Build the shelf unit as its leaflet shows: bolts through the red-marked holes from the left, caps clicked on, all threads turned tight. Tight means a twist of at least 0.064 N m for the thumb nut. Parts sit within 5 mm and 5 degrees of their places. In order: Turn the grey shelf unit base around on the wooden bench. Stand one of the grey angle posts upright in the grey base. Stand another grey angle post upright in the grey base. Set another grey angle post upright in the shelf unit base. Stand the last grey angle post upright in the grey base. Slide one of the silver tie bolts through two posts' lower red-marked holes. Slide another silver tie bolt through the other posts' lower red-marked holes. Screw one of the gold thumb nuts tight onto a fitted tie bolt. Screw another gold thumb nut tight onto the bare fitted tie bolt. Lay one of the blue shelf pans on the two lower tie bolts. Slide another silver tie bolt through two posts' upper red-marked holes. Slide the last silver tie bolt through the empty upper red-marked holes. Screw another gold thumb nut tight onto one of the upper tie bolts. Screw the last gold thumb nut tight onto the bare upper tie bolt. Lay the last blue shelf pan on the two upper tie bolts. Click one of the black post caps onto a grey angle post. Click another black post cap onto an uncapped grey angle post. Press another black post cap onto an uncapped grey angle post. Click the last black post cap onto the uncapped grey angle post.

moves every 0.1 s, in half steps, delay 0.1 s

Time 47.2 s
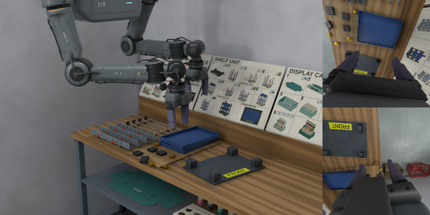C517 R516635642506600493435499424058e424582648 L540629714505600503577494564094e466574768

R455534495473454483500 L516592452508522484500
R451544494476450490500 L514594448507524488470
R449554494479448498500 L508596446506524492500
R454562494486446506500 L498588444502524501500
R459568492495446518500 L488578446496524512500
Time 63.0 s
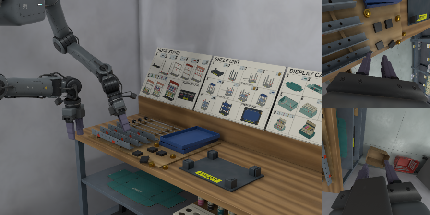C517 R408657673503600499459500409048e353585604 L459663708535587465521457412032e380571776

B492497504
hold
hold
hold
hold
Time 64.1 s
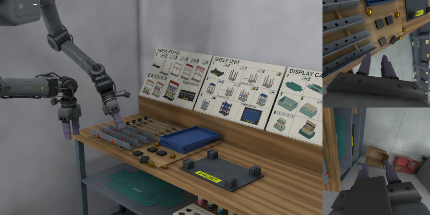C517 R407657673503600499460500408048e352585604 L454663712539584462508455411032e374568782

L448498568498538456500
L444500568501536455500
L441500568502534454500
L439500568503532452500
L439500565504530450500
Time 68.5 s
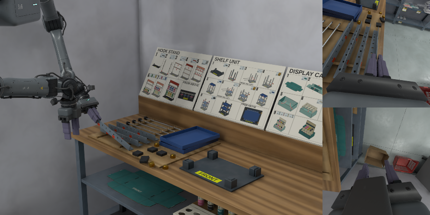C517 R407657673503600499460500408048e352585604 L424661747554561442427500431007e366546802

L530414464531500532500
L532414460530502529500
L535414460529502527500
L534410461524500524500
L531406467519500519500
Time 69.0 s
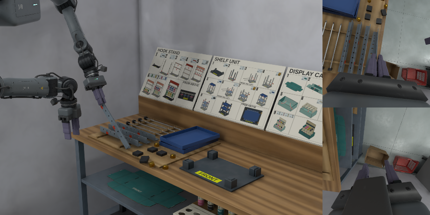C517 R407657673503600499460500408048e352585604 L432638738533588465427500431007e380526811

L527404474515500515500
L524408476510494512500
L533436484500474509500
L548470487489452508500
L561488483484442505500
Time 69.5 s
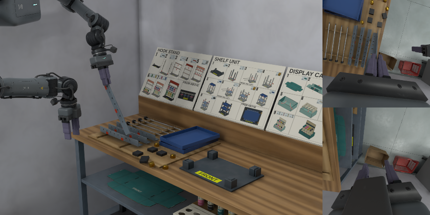C517 R407657673503600499460500408048e352585604 L439614732523595478434499425007e388525810

L576492481483440502500
L583494480483442502500
L585494480481442501500
L585494480481442501500
L585494481480442503500
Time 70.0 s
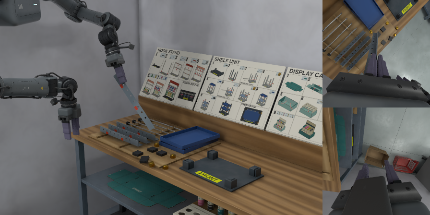C517 R407657673503600499460500408048e352585604 L462612726533592478489481402007e396541800

L585494481478442504500
L584494483478444504500
L582494482478444504500
L582492482477444506500
L577492482476444508500
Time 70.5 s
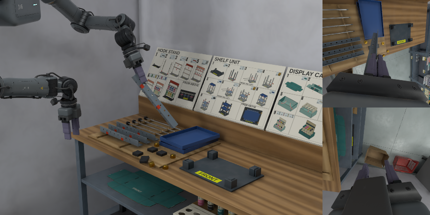C517 R407657673503600499460500408048e352585604 L483611722540589479538464415007e404550790

L576492484476446508500
L572492484476446508500
L569492485477444508500
L567492485477444510500
L565490484477446510500
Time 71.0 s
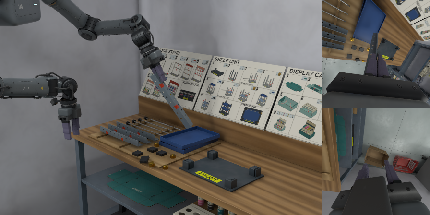C517 R407657673503600499460500408048e352585604 L506609717543588481580453462007e418557773

L561490487478446511500
L558490488477446513500e536504440
L554490488477446513500
L549490488479444514500
L547488489479444514500
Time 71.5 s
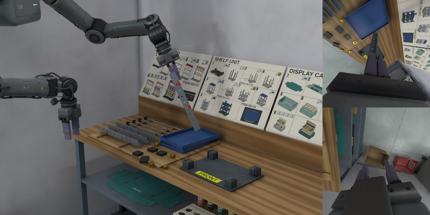C517 R407657673503600499460500408048e352585604 L521606713541590483591461512007e426557759

L544488489479446514500
L539490491481446515500
L536488492484444514500
L531488492484444514500
L526490493484444514500
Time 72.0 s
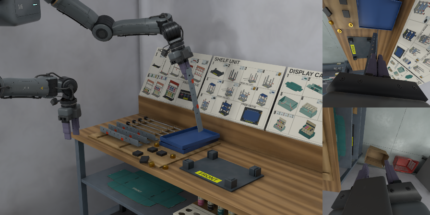C517 R407657673503600499460500408048e352585604 L533603710535593488571483569007e438550743

L519492494485446515500
L514494496486450513500
L508496497489462508500
L503498499494474503500
L500500500497486501500
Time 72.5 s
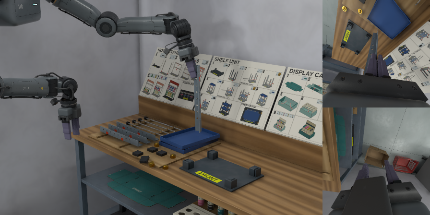C517 R407657673503600499460500408048e352585604 L537602709529595490537499593007e441547737

hold
hold
hold
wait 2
B502502497
B507508489
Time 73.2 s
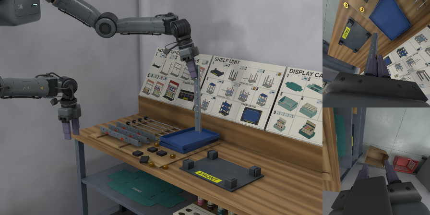C517 R407657673503600499460500408048e352585604 L537602709529595491531500595007e441548736

B514517477
B522526464
B529533453
B534539444
B538544438
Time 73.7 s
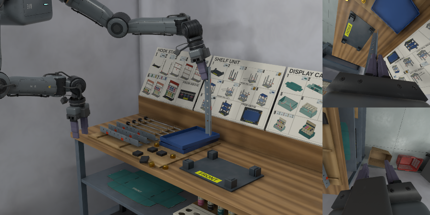C517 R417657677503600499450500413048e355585613 L551602699528595488541500591007e458548736

B541547434
B543547432
B542546433
B539543436
B535540442
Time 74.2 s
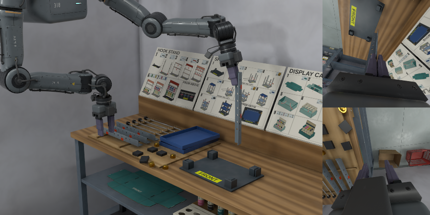C517 R444657681503600498430500429048e368585636 L579602669524595481563500578007e498547728

B530534451
B523527462
B516519473
B508510486
hold
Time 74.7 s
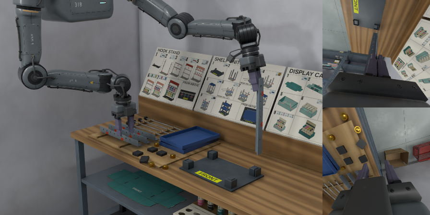C517 R463657680502600497418500442048e380585649 L593602644520595477576500566007e525548717

hold
hold
hold
hold
hold
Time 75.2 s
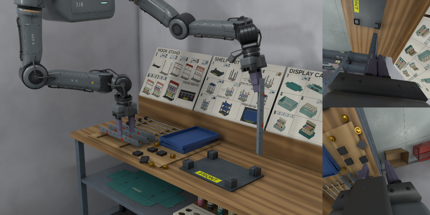C517 R462657680502600497418500442048e380585649 L593602644520595477576500566007e524548717

L500510500502500501500
L498520499504502502500
L498526499505502503500
L498528499
L500526500502500501500
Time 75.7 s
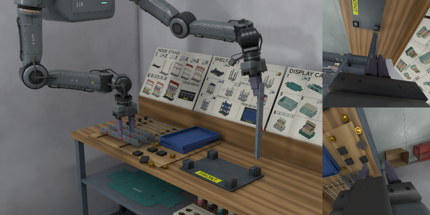C517 R463657680502600497418500442048e380585649 L593607644518596479576499565007e525546716

L499522502
hold
L500502500
hold
hold
L499508502
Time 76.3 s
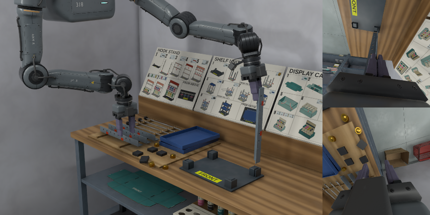C517 R463657680502600497418500442048e380585649 L593610644518596480576499565007e525546716

L499516502
L499520502
L500518500
L500518500
L498516499
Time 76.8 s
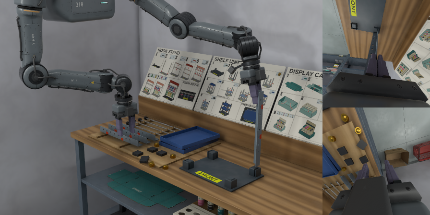C517 R463657680502600497418500442048e380585649 L593615644518596480576499565007e524547716

L498514499
L500514500
hold
hold
hold
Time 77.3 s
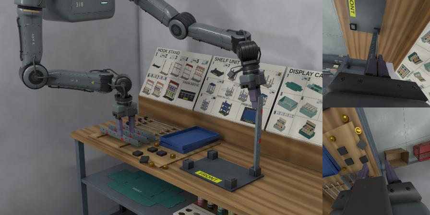C517 R463657680502600497418500442048e380585649 L592618644518596480576499565007e524547715

hold
L501512498
L501526498
L500530500
L502526501
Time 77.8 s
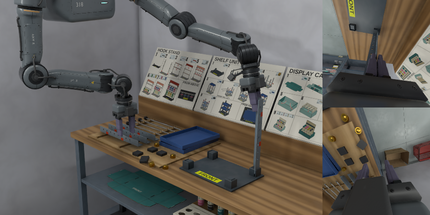C517 R462657680502600497418500442048e380585649 L593623644518596480576499565007e524546714

L502514501
hold
hold
L500502500500500500515
hold
hold
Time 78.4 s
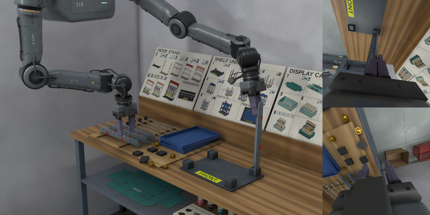C517 R463657680502600497418500442048e380585649 L593625644518596480576499565007e524546714

hold
hold
hold
L500496500
L500484500
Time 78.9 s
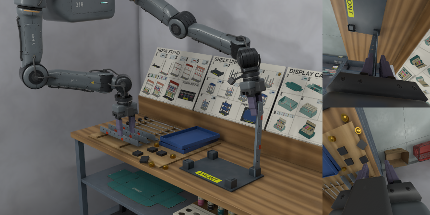C517 R463657680502600497418500442048e380585649 L593625644518596480576499565022e524546713

L500470500
L501448498
L500434500
L502442501
L499462502
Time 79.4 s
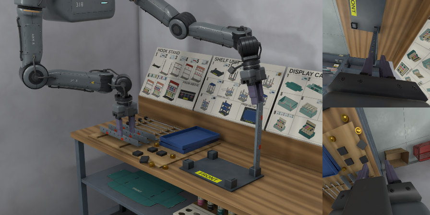C517 R463657680502600497418500442048e380585649 L593612644518596480576499565022e524547716

L500480500
L500494500
hold
hold
L500494500501510498500
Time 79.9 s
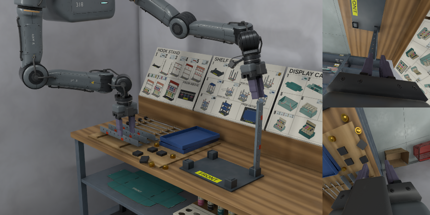C517 R463657680502600497418500442048e380585649 L593609644518596480576499565022e525547716

L500486500498520495500
L500486504496534491500
L494492511498546487510
L491498518498552483500
L491506522494556481500
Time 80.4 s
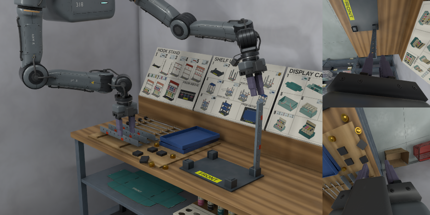C517 R463657680502600497418500442048e380585649 L592606646519594473592493539022e525548720

L485516528495558479500
L481520531496556478500
L477526535496556478500
L475528539495556475500
L471530541496554473500
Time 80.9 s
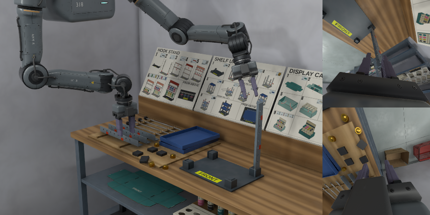C517 R463657680502600497418500442048e380585649 L586612655520588457594470482032e524557742

L468534544496552473500
L466536548495552470500
L462538550494552468500
L458540555495552466500
L456540558495550466500
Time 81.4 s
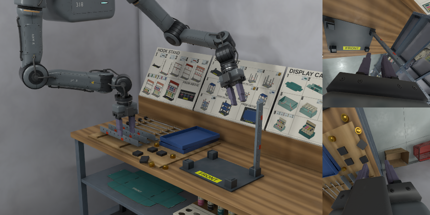C517 R463657680502600497418500442048e380585649 L577621667520581445565447446032e519561762

L453540559495548463500
L449542562494546460500
L444544563495546459500
L442544567495544459500
L440546570496542457500
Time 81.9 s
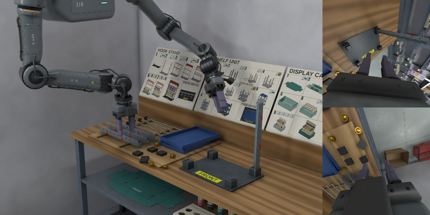C517 R463657680502600497418500442048e380585649 L561634686520570431507429430032e507557791

L438546571497540455500
L439544569497538455500
L444538563495532459500
L456530549496524469500
L470520532500514479500
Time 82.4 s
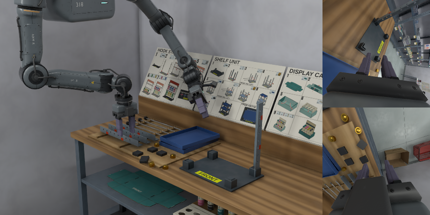C517 R462657680502600497418500442048e380585649 L546644703521560423460433437032e500552803

L488510514499506488500
L496504503499502497500
hold
hold
B499499501
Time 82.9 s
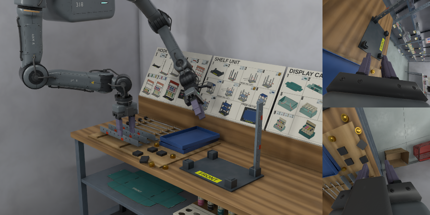C517 R463657680502600497418500442048e380585649 L544646706521558422453436439032e498551805

B495495508
B487487520
B479477533
L493502501 B471468545
B465461556
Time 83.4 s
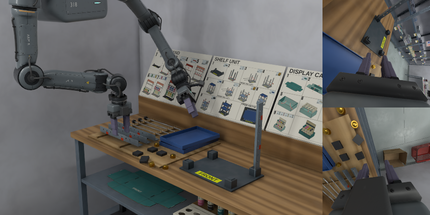C517 R453657683503600497424500435048e373585644 L531646716528559424459436435032e476551810

B462457562
B460455565
B460454566
B461456563
B465461557
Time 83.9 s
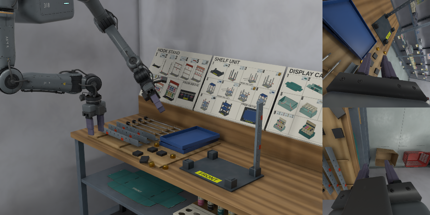C517 R427657684503600498441500419048e360585630 L496646734545559432474436428032e428551814

B471468548
B477475537
B485484524
B494493510
hold
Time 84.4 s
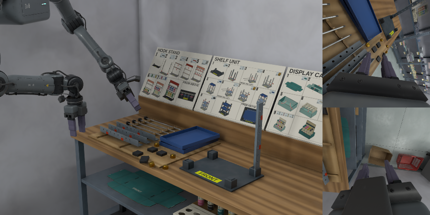C517 R411657682503600498453500412048e352585617 L471646741554559440485436425032e388551810

hold
hold
hold
hold
L486506506504506493500
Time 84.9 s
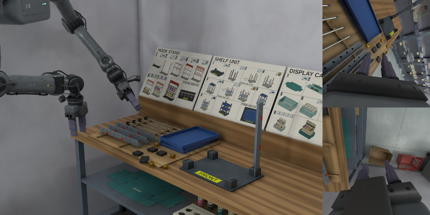C517 R412657682503600499453500412048e352585617 L473646741554558440485436425032e388551810

L466516514507512483500
L438528524512518473500
L419536530515524463500
L406542536519526456500
L401542538522526450500
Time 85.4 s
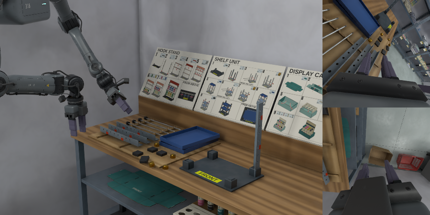C517 R412657682503600499453500412048e352585617 L458652747557551436458451423032e382551810

L400542535523526449500
L408540533523524449500
L427538527521518452500
L447536519516514461500
L473538508509508478500
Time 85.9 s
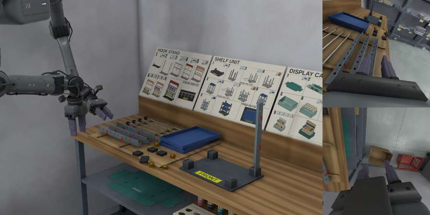C517 R411657682503600499453500412048e352585617 L432664757564535432428497431032e370561801

L495538502
L501524498500500500500
hold
hold
L502500501
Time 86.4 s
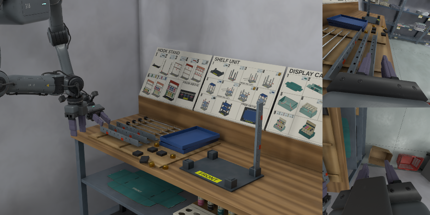C517 R412657682503600499453500412048e352585617 L431670757564534431427500432032e371566795

hold
hold
L502500501
L504500502
hold
hold
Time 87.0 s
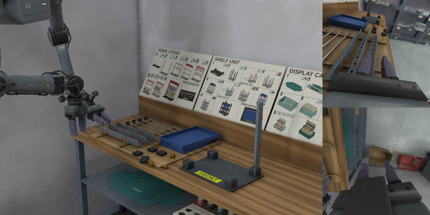C517 R412657682503600499453500412048e352585617 L432670757564534431427500432032e371566795

hold
L499512502
L496524503
L496530498
L497532501
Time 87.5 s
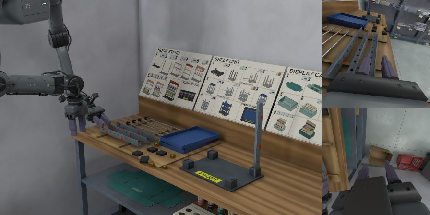C517 R412657682503600499453500412048e352585617 L431673757564534431427500432032e372568792

L499530502
L500524500
hold
L500504500
L499502502
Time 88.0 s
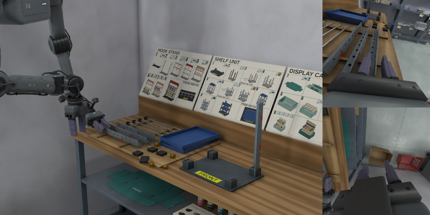C517 R412657682503600499453500412048e352585617 L431679758564534431427500432032e375574783

hold
hold
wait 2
L498500499
hold
hold
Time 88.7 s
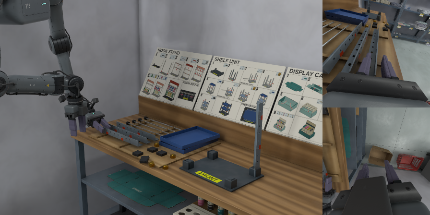C517 R412657682503600499453500412048e352585617 L431679757564534431427500432032e375574783

hold
L500500500500500500468
hold
hold
hold
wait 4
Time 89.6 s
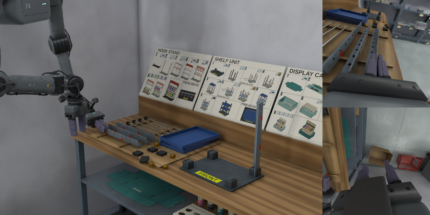C517 R412657682503600499453500412048e352585617 L431679757564534431427500432007e375574783

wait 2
L502484501504500505500
L503466499511500510500
L504448502515500515500
L506438497517500518500
L506432492521500520500
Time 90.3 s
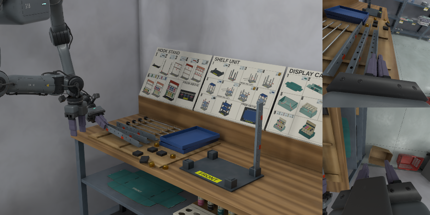C517 R411657682503600499453500412048e352585617 L431673757562544435427500431007e373563799

L512424486524502524500
L517416480526502527500
L527414471530500529500
L530414464532500530500
L533414459530502529500
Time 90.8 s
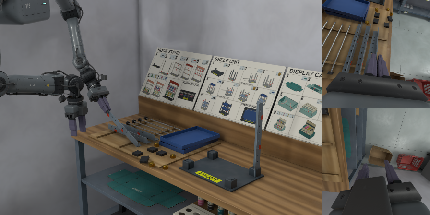C517 R412657682503600499453500412048e352585617 L436652753547573450428500431007e386534820

L535412460528502528500
L534408461525500525500
L531404467521500520500
L527404474515498515500
L525410479510492512500
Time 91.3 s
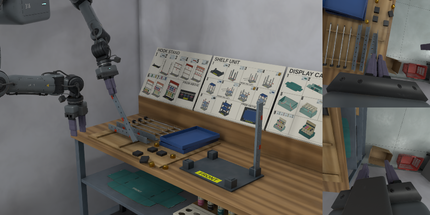C517 R412657682503600499453500412048e352585617 L445624742525593474427500431007e400522822

L529440484502472510500
L541476486494450508500
L555496482488440505500
L566502478487438502500
L571502477487440500500
